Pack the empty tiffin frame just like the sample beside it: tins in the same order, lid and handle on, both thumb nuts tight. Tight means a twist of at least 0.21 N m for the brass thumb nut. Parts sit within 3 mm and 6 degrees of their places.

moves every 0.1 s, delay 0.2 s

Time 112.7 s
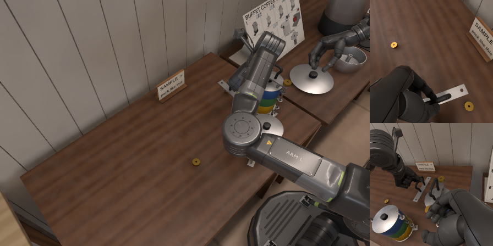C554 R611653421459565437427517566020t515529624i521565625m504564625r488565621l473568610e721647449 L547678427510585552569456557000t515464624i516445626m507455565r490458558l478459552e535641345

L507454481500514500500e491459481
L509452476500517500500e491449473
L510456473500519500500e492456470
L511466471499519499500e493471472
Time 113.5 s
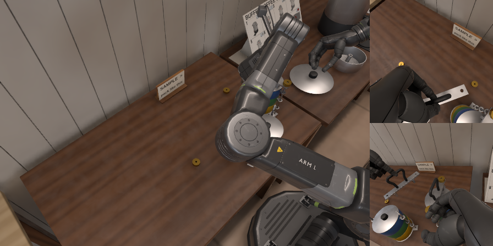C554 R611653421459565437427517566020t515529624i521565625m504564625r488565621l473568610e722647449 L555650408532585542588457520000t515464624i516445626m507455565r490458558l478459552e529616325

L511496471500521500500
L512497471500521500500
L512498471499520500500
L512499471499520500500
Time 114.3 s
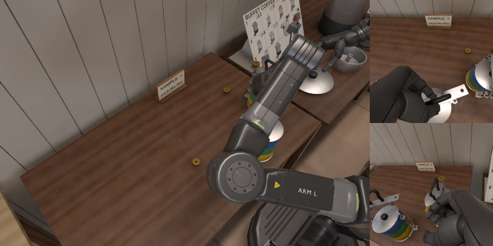C554 R611653421459565437427517566020t515529624i521565625m504564625r488565621l473568610e722647449 L566650385549586516585457470000t515464624i516445626m507455565r490458558l478459552e523622306

L501516495
L500509499
hold
hold
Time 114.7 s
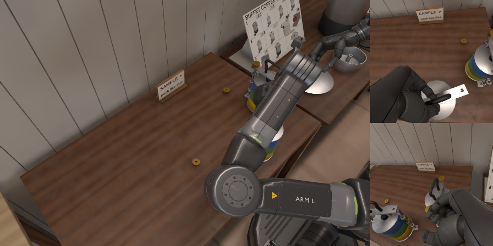C554 R611653421459565437427517566020t515529624i521565625m504564625r488565621l473568610e722647449 L567656381550586513583457464000t515464624i516445626m507455565r490458558l478459552e522626303

L500499499
hold
L500501499499501500500
L499504499
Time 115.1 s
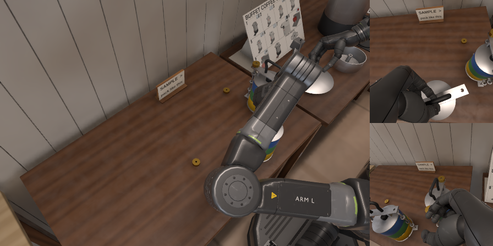C554 R611653421459565437427517566020t515529624i521565625m504564625r488565621l473568610e722647449 L567656382550586513583457464000t515464624i516445626m507455565r490458558l478459552e522626303

L499507499499501500500
L499507499
L500505499
hold
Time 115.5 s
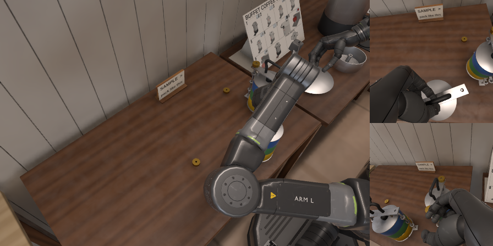C554 R611653421459565437427517566020t515529624i521565625m504564625r488565621l473568610e722647449 L567659381550586511583457464000t515464624i516445626m507455565r490458558l478459552e522627303

hold
L500499499
hold
hold
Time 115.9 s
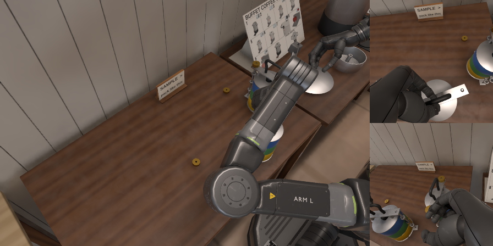C554 R611653421459565437427517566020t515529624i521565625m504564625r488565621l473568610e722647449 L567659381550586511583457464000t515464624i516445626m507455565r490458558l478459552e522627303

hold
L500502499
L500505499501500501500
L500507499
L500506499
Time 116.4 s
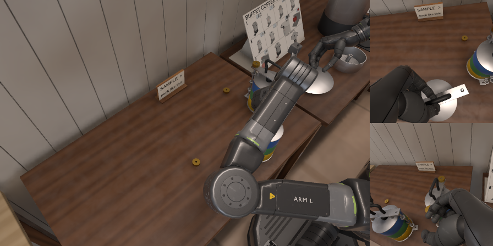C554 R611653421459565437427517566020t515529624i521565625m504564625r488565621l473568610e722647449 L567661381549586511583457464000t515464624i516445626m507455565r490458558l478459552e522628303

hold
hold
hold
L500500499t501496499i501504498
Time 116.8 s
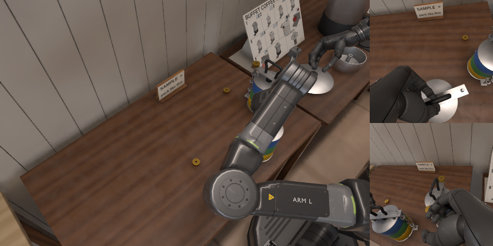C554 R611653421459565437427517566020t515529624i521565625m504564625r488565621l473568610e722647449 L567663381549586512583458463001t515465625i516444626m507455565r490458558l478459552e522629302

Lt500501500i500501500
Li500499500
L500499499t500502500i500498500
Lt500502500i500497500
Lt500503500i499497500
Lt500507500i499491500m500501503r500500502l500501502
Lt500512500i499487499m500501505l501502503
Lt500513500i499485500m500500504r500501506l501502505
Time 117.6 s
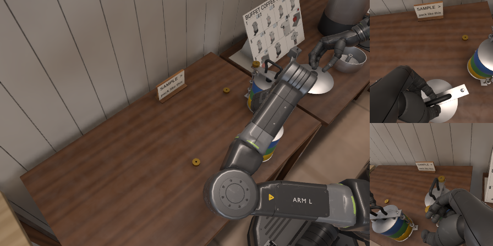C554 R611653421459565437427517566020t515529624i521565625m504564625r488565621l473568610e722647449 L567663381549586512583458463005t515468625i516441626m507455565r490458558l478459552e522629302

Lt500508500m500499504
Lt500503500i500496500m500499503r500501505l500500503
Lr500500502
Lm500500502r500500502l500500501
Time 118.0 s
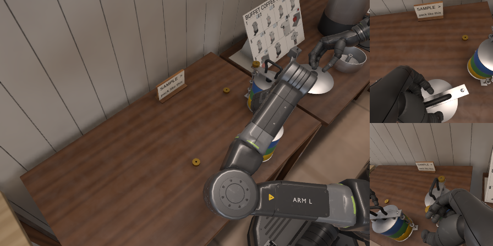C554 R611653421459565437427517566020t515529624i521565625m504564625r488565621l473568610e722647449 L567663381549586512583458463025t515481625i515426626m507456570r490460564l479461558e522629302

Ll500500501
hold
Lm500501501
hold
Lm500501501
L500493499e501492499
L500483499e502488501
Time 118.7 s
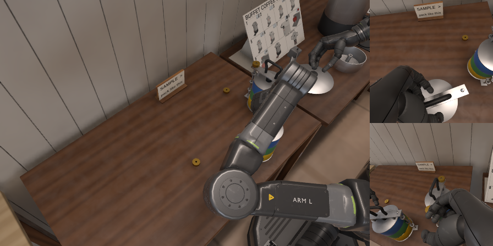C554 R611653421459565437427517566020t515529624i521565625m504564625r488565621l473568610e722647449 L567663381549586512583458463025t515481625i515426626m507457574r490460566l478461559e522629302

L500477499
L500478499
L500486499
L500493499
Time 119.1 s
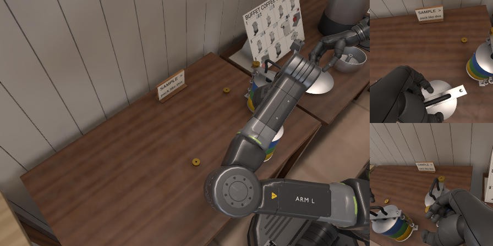C554 R611653421459565437427517566020t515529624i521565625m504564625r488565621l473568610e722647449 L567655381549586512583458463024t515481625i515426626m507457574r490460566l478461559e522624303

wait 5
L500500500
hold
hold
hold
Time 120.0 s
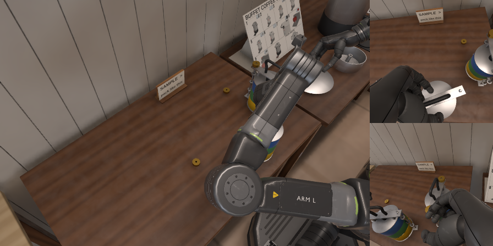C554 R611653421459565437427517566020t515529624i521565625m504564625r488565621l473568610e722647449 L567654381549586512583458463024t515481625i515426626m507457574r490460566l478461559e522624303

Lt500501500i500498500m499500501
Lt500507501i501490501m499499511
Lt500518501i502480501m498488533
Lt500526499i505474499m498458547
Lt501524498i507479498m500445539
Lt501515497i507488497m502451517
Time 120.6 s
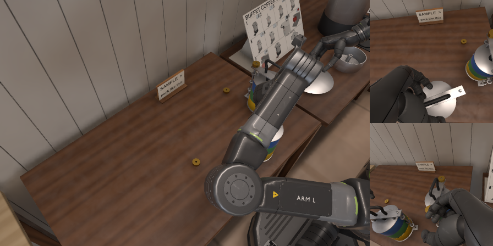C554 R611653421459565437427517566020t515529624i521565625m504564625r488565621l473568610e722647449 L567654381549586512583458463056t514497626i517406627m505445608r490460566l478461559e522624303

Lm502473502
Lm501488499
hold
Li500496499
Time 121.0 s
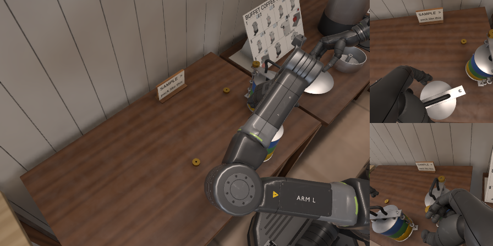C554 R611653421459565437427517566020t515529624i521565625m504564625r488565621l473568610e722647449 L567654381549586512583458463096t515511623i524398626m506395625r490460566l478461559e522624303

hold
hold
hold
hold
